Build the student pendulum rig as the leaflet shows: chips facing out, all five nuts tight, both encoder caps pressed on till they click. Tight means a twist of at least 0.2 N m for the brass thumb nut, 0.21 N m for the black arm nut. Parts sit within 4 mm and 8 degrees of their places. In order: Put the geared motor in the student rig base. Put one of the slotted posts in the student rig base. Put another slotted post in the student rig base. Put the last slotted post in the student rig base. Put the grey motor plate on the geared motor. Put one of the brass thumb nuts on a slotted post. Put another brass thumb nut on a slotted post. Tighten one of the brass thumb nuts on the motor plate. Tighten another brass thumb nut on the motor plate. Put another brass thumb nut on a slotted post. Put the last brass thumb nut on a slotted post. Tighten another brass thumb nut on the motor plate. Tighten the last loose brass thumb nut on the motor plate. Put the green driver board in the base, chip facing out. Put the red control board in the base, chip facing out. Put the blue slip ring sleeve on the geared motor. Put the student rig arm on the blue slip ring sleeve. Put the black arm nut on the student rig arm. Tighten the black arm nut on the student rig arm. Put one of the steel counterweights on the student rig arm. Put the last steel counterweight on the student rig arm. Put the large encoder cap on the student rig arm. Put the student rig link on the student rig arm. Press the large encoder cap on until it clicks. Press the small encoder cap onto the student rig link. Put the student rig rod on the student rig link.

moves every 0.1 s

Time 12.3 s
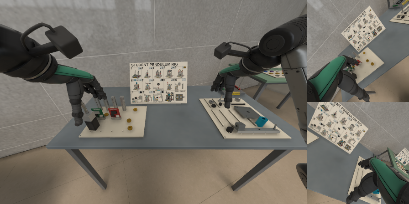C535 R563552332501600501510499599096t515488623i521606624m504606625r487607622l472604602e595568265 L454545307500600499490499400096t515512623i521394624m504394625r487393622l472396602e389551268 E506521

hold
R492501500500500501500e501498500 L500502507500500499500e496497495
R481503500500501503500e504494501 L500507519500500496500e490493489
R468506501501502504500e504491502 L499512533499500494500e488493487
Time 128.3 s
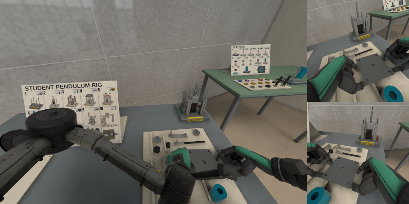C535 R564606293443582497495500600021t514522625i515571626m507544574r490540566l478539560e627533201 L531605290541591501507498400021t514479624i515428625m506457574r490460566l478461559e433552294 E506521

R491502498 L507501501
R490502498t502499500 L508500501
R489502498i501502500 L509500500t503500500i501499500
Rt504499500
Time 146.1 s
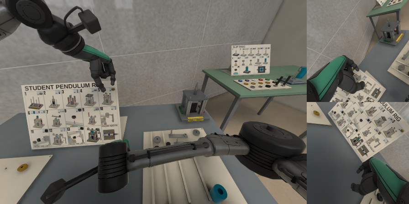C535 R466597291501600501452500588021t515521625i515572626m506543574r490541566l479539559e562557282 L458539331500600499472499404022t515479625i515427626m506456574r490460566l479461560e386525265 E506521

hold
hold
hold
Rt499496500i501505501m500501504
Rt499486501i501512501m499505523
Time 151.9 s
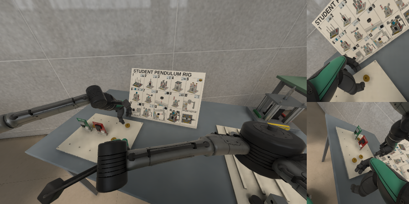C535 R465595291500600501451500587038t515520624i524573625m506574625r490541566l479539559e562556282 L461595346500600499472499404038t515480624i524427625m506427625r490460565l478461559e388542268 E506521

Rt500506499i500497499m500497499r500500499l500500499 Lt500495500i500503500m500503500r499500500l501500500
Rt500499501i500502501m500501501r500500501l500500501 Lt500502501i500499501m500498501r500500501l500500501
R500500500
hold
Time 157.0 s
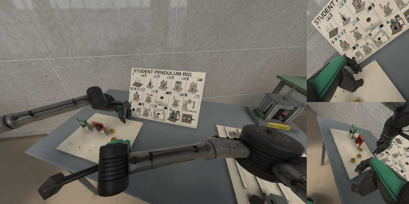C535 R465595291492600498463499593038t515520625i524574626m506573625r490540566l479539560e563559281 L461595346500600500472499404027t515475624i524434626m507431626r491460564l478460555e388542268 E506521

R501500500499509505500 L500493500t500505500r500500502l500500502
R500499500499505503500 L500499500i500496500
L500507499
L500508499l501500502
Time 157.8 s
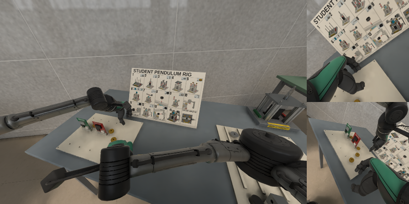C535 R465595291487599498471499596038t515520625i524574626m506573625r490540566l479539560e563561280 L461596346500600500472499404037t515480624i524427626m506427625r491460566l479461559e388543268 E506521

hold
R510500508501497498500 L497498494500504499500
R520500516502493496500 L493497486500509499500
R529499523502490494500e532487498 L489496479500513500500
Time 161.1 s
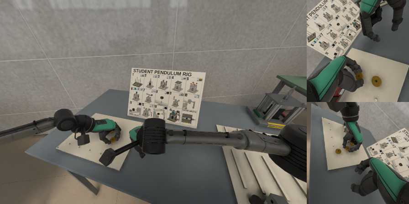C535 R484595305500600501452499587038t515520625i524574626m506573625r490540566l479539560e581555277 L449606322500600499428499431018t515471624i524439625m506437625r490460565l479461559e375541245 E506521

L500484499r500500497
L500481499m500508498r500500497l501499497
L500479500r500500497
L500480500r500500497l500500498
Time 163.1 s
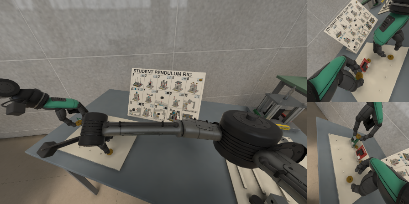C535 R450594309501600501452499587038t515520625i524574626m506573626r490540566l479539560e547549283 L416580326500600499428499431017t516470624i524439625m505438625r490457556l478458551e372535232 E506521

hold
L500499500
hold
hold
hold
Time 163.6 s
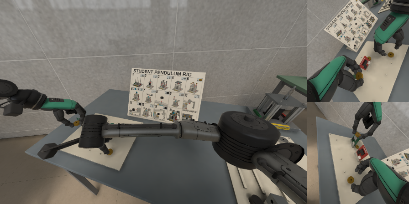C535 R449595309500600501452499587038t515520625i524574626m506573626r490540566l479539560e547549283 L414581326500600499428499431017t515470624i524439625m505437625r490457556l478458551e372535231 E506521

R501511500
R501522500
R501526500499500500500
R500521500
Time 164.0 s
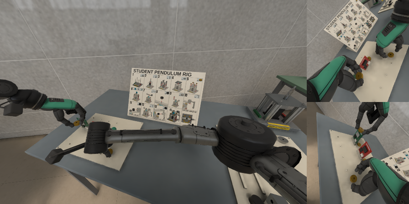C535 R449602309500600501451499587038t515520625i524574626m506573626r490540566l479539560e547553283 L414581326500600499428499431017t515470624i524439625m505437625r490457556l478458551e372535231 E506521

R500512499
R500504499
hold
Rt500503500i500495500m500497500
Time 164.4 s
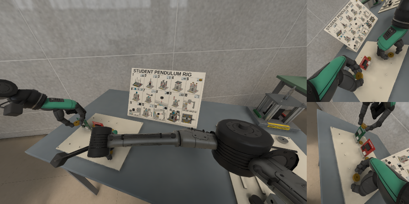C535 R449605309500600501451500587038t515520625i524574626m506573626r490540566l479539560e547555282 L414581326500600499428499431017t515470624i524439625m505437625r490457556l478458551e372535232 E506521

Rt500506500i500493500m500495500
Ri500493500m500494500
Rt500505500i500493500m500494500
Rt500505500i500493500m500494500
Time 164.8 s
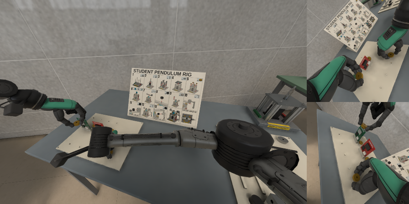C535 R449605309500600501451500587025t515526625i524566626m506567626r490540566l479539560e547555282 L414581326500600499428499431017t515470624i524439625m505437625r490457556l478458551e372535231 E506521

Rt500505500i500493500m500494500
Rt500500499i500497499m500494500
Rt500502499i500496499m500499499
Rt501509498i499494498m500498498r500500499l500500499
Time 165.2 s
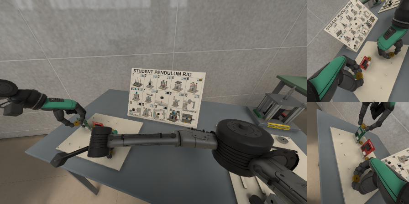C535 R449605309500600501451500587020t515526624i524561626m506562626r490540566l479539560e547555282 L414581326500600498428499431017t515470624i524439625m505437625r490457556l478458551e372535231 E506521

Rt501517496i499493498m500496497r500500497l500500497
Rt502519495i498491497m500493497l501500497
R500499500r500500497
Ri498490497r499500497l501501497
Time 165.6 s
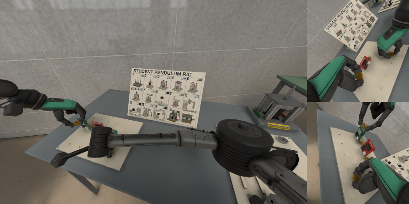C535 R449605309500600501451500587017t515529624i524561626m506562625r491540563l479539557e547555282 L414581326500600498428499431017t515470624i524439625m505437625r490457556l478458551e372535231 E506521

hold
R500498500r500500497l500500498
R500495500r500501497l500500498
R500490499
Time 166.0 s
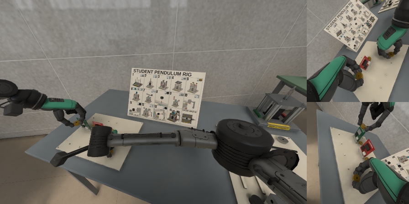C535 R449604309500600501451500587017t515529624i525561626m506562625r490541559l479540554e547554282 L414581326500600498428499431017t515470624i524439625m505437625r490457556l478458551e372535231 E506521

R500485499r500501497l500501498
R500481500e501489503 Lt499485495
R500479500
R500480500r499501499l500501499
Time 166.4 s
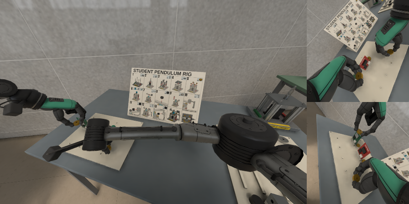C535 R449597309500600501451500587017t515529624i525561626m506562625r490541557l479540552e547550283 L414580326500600498428499431017t514470624i524439625m506437625r490457556l478458551e372535231 E506521

R500487499
R500495499
Lt502486496m500508497
hold
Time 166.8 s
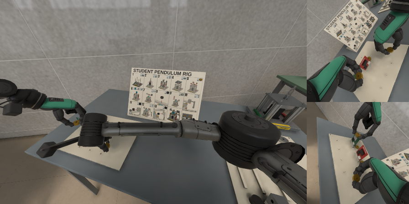C535 R449594309500600501451500587017t515529624i525561626m506562625r489542556l478541551e547549283 L414580326500600499428499431017t513470624i524439625m506437625r490457556l478458551e372535231 E506521

R503499500 L502499500
R513498500 L513498499499499499500
R525497500500502500500 L526496498499499498500
R539495501500503500500 L539494497498499498500
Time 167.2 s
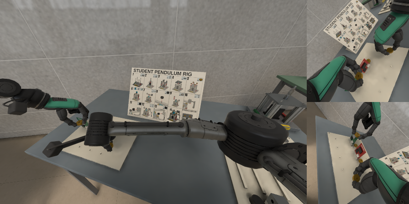C535 R454593309500600501452499588017t515529624i525561626m506562625r489542556l478541551e552549284 L419580325502600497428499430017t514470624i524439625m506437625r490457556l478458551e372535233 E506521

R548494501500503500500e544497498 L547492496497499497500
R552494501500504500500e548495495 L552492496497499496500
R554494500500504500500e549496491 L553492496497500496500t502485496
R554494500499504499500e549497488 L554492496497499496500
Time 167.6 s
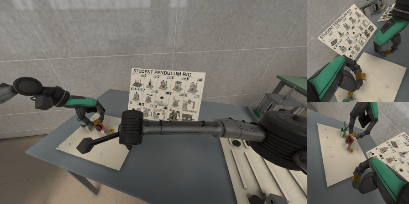C535 R475591309499600502457498590017t515529624i525560626m506562625r489542556l478541551e572549282 L440577324506600493429499430017t514470624i524439625m506437625r490457556l478458551e374537241 E506521

R554493501499504499500e548497484 L554492496497499496500
R554493502500504500500e548496480 L554492496497499496500
R555493501499504500500e547495476 L553492495497499497500
R555493500499504499500e545495472 L553492495497499497500
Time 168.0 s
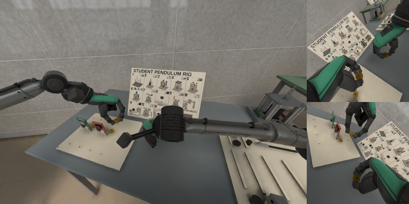C535 R498588310499600501463499593017t515529624i525560626m506562625r489542556l478541551e593547273 L463574322511599488430500428017t514470624i524439625m505437625r490457556l478458551e379538255 E506521

R554493501500504499500e543494469 L554492496497499496500
R554494501500505499500e541493465 L554492496497499496500
R554493501499505500500e538493462 L553493496497499496500
R553492501499504500500e535492459 L553492496497499496500
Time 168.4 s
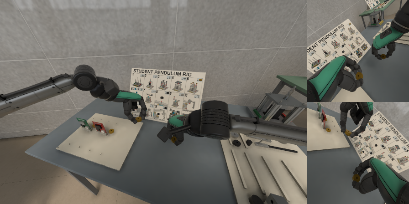C535 R521585310500600501469499595017t515529624i525560626m506562625r489542556l478541551e610545258 L486570321516597484431500427017t514470624i524439625m505437625r490457556l478458551e388539270 E506521

R553494500499504500500e531493457 L553493495497499496500
R554493501500504500500e527492455 L554491495497499496500
R554493500500504500500e523491454 L553492495497499496500e536495528
R554493501500504500500 L553492496497499496500t503485495m500508496
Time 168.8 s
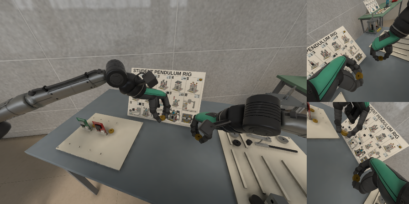C535 R544583310500600501475499597017t515529624i525560626m506562625r489542556l478541551e622541239 L509567318522595479432499426017t514470624i524439625m505437625r490457556l478458551e403538283 E506521

R553493501500504500500 L553492496497499496500
R553494501499504500500 L554492496497499496500
R553493501500504499500 L553492496498498496500
R553493501500504499500t503516495r500501499 L553492496498498496500e544494514
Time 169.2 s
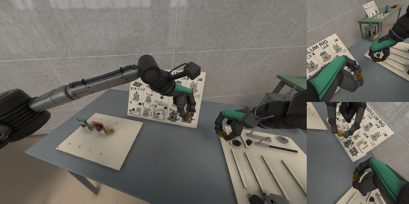C535 R567580311500600501480499598017t515529624i525560626m506562625r489542556l478541551e627538222 L532564317527593475433499425016t516470624i524439625m505438625r490457556l478458551e421537292 E506521

R554493501500505500500 L553492496497499496500e545493511
R554493501500505500500 L553492496497499496500e546495508
R553494501500504500500 L553493496497499496500t500485496e547497505
R553493501500504500500 L553492496497498496500e547496501
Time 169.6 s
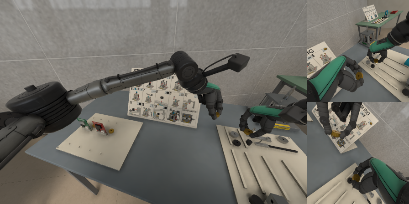C535 R590577311500600501487499599017t516530624i525561626m506562625r490543556l478541551e628536210 L555561315531590471434499425016t516470624i524439625m505438625r490457556l478458551e441534296 E506521

R554493501500504500500 L553492496497498496500e548496498
R554493501500504500500 L552492496498499496500e548497495
R553494501500504500500 L549494497498499496500e545492492
R553493501500504500500 L542493498498499496500e536484490
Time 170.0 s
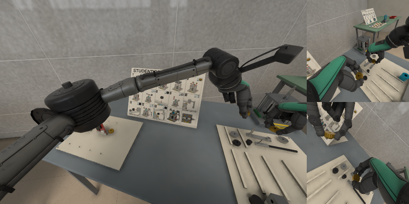C535 R613575312500600501493499600017t516530624i525561626m506562625r490543556l478541551e627535204 L577558313536588468435498424017t516470624i524439625m505438625r490457556l478458551e461532294 E506521

R553492501500504499500 L532494498499499497500e528482490
R553493501500505499500 L517497499e516490494
R553492501501505500500 L505498501500499499500e505496498
R553493501501504500500 Le498498500
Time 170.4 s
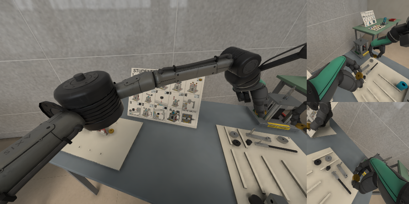C535 R636572312500600501499499600017t517530624i525561626m506562625r490543556l478541551e627535205 L587557312538586467436498423017t516470624i524439625m505438625r490457556l478458551e469527291 E506521

R553493501500504499500
R553493501500504499500 L499499500
R553493501500504499500t500516495i497489496m500494498
R552493502500504499500
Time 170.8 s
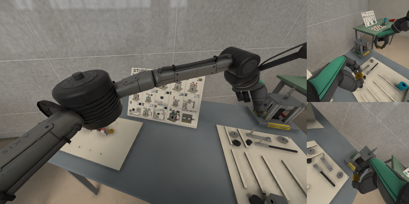C535 R659569312500600501505499600017t516530624i524561626m506562625r490543556l478541551e628535212 L586557313539586467436499423017t516470624i524439625m505438625r490457556l478458551e469527291 E506521

R550493502500504499500
R542494501500504499500
R532495501500503499500
R517497501 Lt499485495m501507498
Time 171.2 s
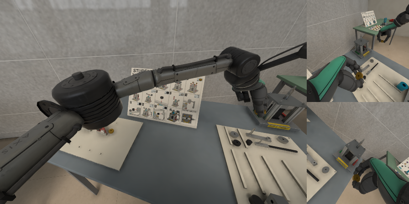C535 R677567313500600500510500600017t515530624i524560626m506563625r490543556l478541551e627536224 L586557313539586467436499423017t516470624i524439625m505438625r490457556l478458551e469527291 E506521

hold
hold
R500499499
hold
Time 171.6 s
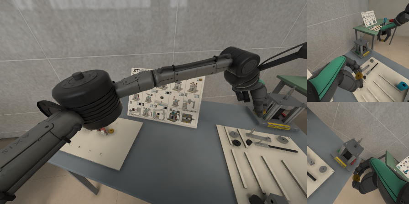C535 R679567313500600500510500599017t515530624i524560626m506563625r490543556l478541551e626536226 L586557313539586467436499423017t513470624i524439625m506436626r490457556l478458551e469527291 E506521

R500499500 Lt502486496m500509496 B500496503
B500488509
B499479516
B499471521
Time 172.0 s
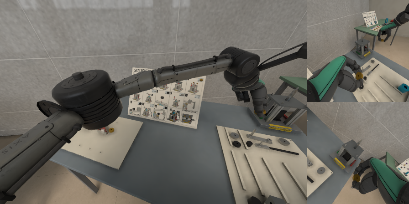C535 R679566313501600500510500599017t515530624i524560626m506563625r490543556l478541551e627536226 L586557313539586467436499423017t514470624i524439625m507437625r490457556l478458551e470527291 E506521

B500463526
Lt503485496 B500457531
B500452535
B500449538
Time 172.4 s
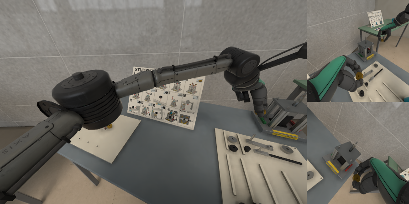C535 R679567313501600500510500599017t515530624i524560626m506563625r490543556l478541551e627536226 L586557313539586467436499423017t515470624i524439625m507437625r490457556l478458551e469527291 E506521

B500446540
B500446540
B500447539
B500449537
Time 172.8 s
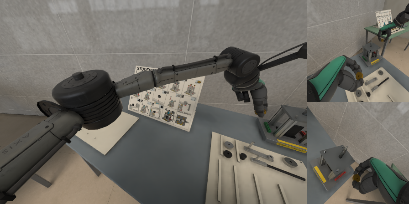C535 R679567313500600500510500599017t515530624i524560626m506563625r490543556l478541551e626536226 L586557313538586467436499423017t515470624i524439625m507437625r490457556l478458551e469527291 E506521

B500453534
B499459530
B499465525
R498498499501500500500 B500472520
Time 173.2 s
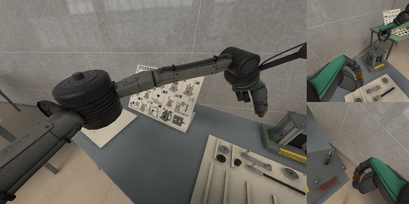C535 R679567313500600500510500599017t515530624i524560626m506563625r490543556l478541551e626536226 L586557313538586467436499423017t515470624i524439625m507437625r490457556l478458551e469527291 E506521

B500481514
R498499500500500500500 B499491507
R497497500
hold
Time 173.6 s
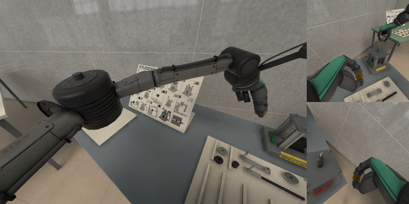C535 R679567313500600501510499599017t515530624i524560626m506563625r490543556l478541551e626536225 L586557313538586467436499423017t515470624i524439625m507437625r490457556l478458551e469527291 E506521

hold
hold
hold
hold
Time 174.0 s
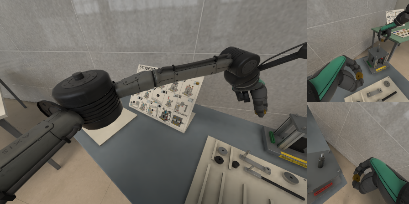C535 R679567313500600501510499599017t515530624i524560626m506563625r490543556l478541551e626536225 L586557313538586467436499423017t515470624i524439625m507437625r490457556l478458551e469527291 E506521

hold
R489495500 L501496500501500500500
R478492501 L503494501502500500500e504493498
R468490500499500500500 L503494500e503493498
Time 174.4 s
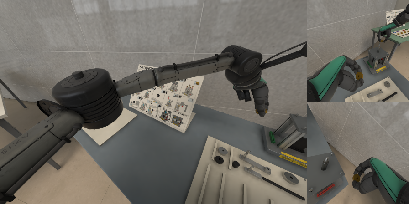C535 R674565313500600501510499599017t515530624i524560626m506563625r490543556l478541551e627536222 L587556313538587468436500423017t515470624i524439625m507437625r490457556l478458551e470526290 E506521

R464492500 Le501497499
R472502501
R484512501 L499500500
R493511500
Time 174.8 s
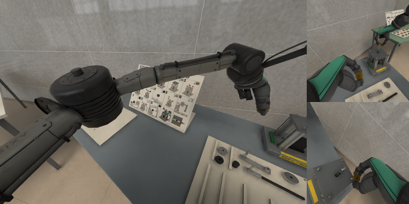C535 R663566313501600500510500599017t515530624i524560626m506563625r490543556l478541551e628536215 L587555313539587468436500423017t515470624i524439625m507437625r490457556l478458551e470525290 E506521

hold
hold
hold
hold
hold
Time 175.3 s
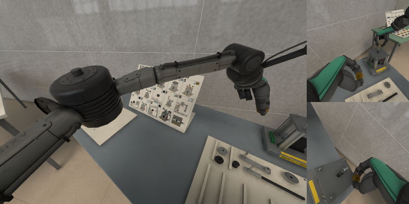C535 R662567313500600500510500599017t515530624i524560626m506563625r490543556l478541551e628536215 L587555313539587468436500423017t515470624i524439625m507437625r490457556l478458551e470525290 E506521

R501499500
hold
hold
hold
R500500500501501500500
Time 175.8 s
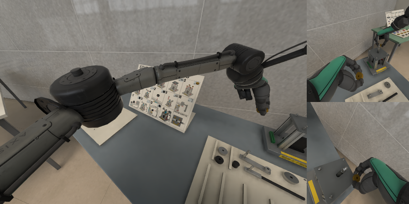C535 R663567314500600500510500599017t515530624i524560626m506563625r490543556l478541551e628536215 L587555313539587468436500423017t515470624i524439625m507437625r490457556l478458551e470525290 E506521

R500501500502501500500
R501502500502500501500
R501501500502500501500
R501502501503500500500
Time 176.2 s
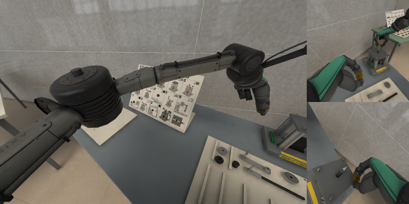C535 R663567314499600504511497599017t515530624i524560626m506563625r490543556l478541551e628536214 L587555313539587468436500423017t515470624i524439625m507437625r490457556l478458551e470525290 E506521

R500503501
R500505500501500500500
R500506500
hold
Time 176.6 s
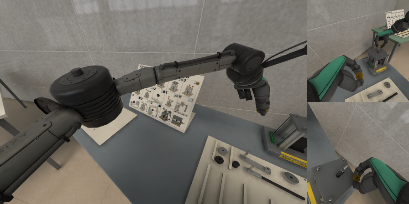C535 R663570314500600505511495599017t515530624i524560626m506563625r490543556l478541551e628536213 L587555313539587468436500423017t515470624i524439625m507437625r490457556l478458551e470525290 E506521

R500502499
R500500499
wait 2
R500501500
R500502500t501512497i499492497m500494498
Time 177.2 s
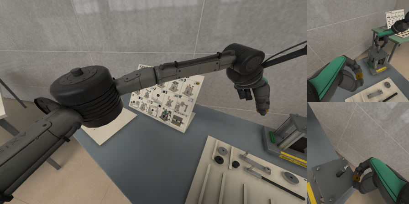C535 R663570314500600505511495599017t515530624i524560626m507563625r490543556l478541551e628536213 L587555313539587468436500423017t515470624i524439625m507437625r490457556l478458551e470525290 E506521

R501501499497500500500t500504499i500497499m500498499
R501499499495500499500t500499500i499500500m500501500
R500499499496500499500t500498500i499501500m500501500
R498499499t500498500i499501500m500502500
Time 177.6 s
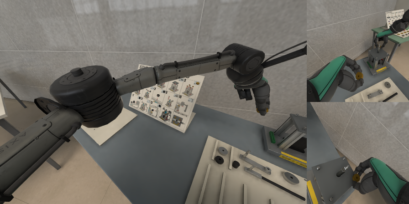C535 R663571314500600500511500599020t516528624i524563626m506565626r490543556l478541551e628536215 L587555313539587468436500423017t515470624i524439625m507437625r490457556l478458551e470525290 E506521

R494499500t500498500i499502500m500502500
R489500499t500494500i499506499m500505499r500499501l500499501
R486500494i500509499m500506499r500499502l500499504 Lt502484495i499506498m499508497
R490499488t500497500i500507499r500498506l500499503
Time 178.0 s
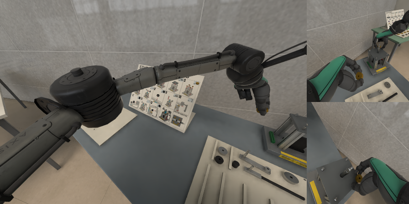C535 R659571313500600500511500599031t515523624i524569625m506571625r490542557l478541553e628536212 L587555313539587468436500423017t516470624i524439625m506437625r490457556l478458551e470525290 E506521

R514499487i500503500r500499504l501499506
R536499491r501497504
R533500508m499493499r500498503l501499504
R513501523i498493499m499495499r500499503
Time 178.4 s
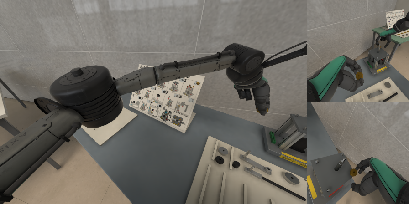C535 R669570311500600500511500599036t515523624i524574626m506574625r490539563l479539558e628536215 L587555313539587468436500423016t516470624i524439625m506437625r490457556l478458551e470525290 E506521

R483500524
R465499513i500499500m500499500
R468498491r500501501 Lt500485496i499507498
R484499476r500501501
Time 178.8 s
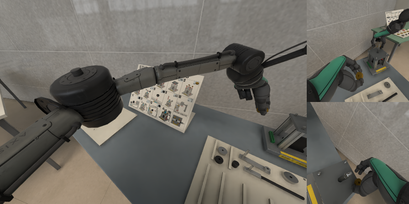C535 R659571316500600500510500599035t514521624i524571625m506571625r490539565l479539559e628536215 L587555313539587468436500423016t516470624i524439625m506437625r490457556l478458551e470525290 E506521

R517500475r500501501
R539500487
R535501507m499493499
R513501522
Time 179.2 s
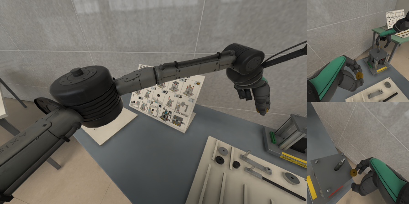C535 R669571312500600500511500599035t515523624i524574626m506572625r490540566l479539559e628536215 L587555313539587468436500423016t515469624i525439625m506437625r490457556l478458551e470525290 E506521

R483499524m500499500
R465499513
R468499491
R484500476
